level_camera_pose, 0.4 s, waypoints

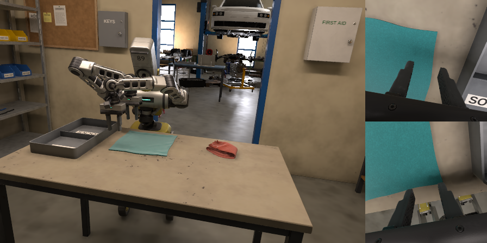R -256 402 1347, 7 100 -2, -97 7 24, 39. L -303 402 1152, 7 100 -1, -97 7 23, 41. Base. Camera 1318, 2 29 96, 100 -6 0
R436600587507600498403507524039 L424601538507600499403507523041 B500500500

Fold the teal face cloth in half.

R431621585507600499402507517039 L423621535507600499402507516041
